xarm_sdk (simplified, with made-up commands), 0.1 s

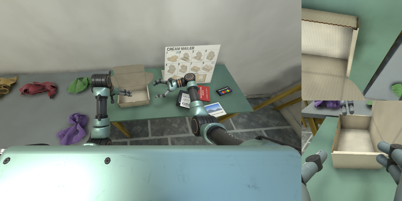R 544 -36 124, -9 93 -34, 98 14 12, 79, tips 0 -48 146, 12 48 146, -12 48 147. L 492 239 107, 20 0 -98, -22 98 -5, 126, tips 0 98 129, 12 -97 132, -12 -97 132. Base. Head 0 60. Camera 121 3 711, 50 0 -87, 0 -100 0
right.set_servo_cartesian([544.0, -35.7, 124.1, 160.6, -68.6, 116.2])
right.set_gripper_position(534)
right.move_thumb(0.0, -48.4, 145.8)
right.move_index(11.5, 47.9, 146.4)
right.move_middle(-11.5, 48.0, 146.7)
left.set_servo_cartesian([491.6, 238.5, 106.8, -177.3, 11.3, -167.0])
left.set_gripper_position(850)
left.move_thumb(0.0, 97.6, 129.5)
left.move_index(11.5, -96.8, 132.3)
left.move_middle(-11.5, -97.1, 132.1)
base.move(0.0, 0.0, 0.0)
head.move(0.0, 60.0)

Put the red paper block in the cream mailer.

right.set_servo_cartesian([543.8, -35.8, 124.1, 160.4, -68.7, 116.3])
right.set_gripper_position(536)
right.move_middle(-11.5, 47.9, 146.8)
left.set_servo_cartesian([491.3, 238.2, 106.9, -177.4, 11.3, -167.0])
left.move_thumb(0.0, 98.1, 129.3)
left.move_index(11.5, -97.4, 131.7)
left.move_middle(-11.5, -97.7, 131.6)
base.move(0.1, -53.1, -1.9)
head.move(0.0, 59.9)
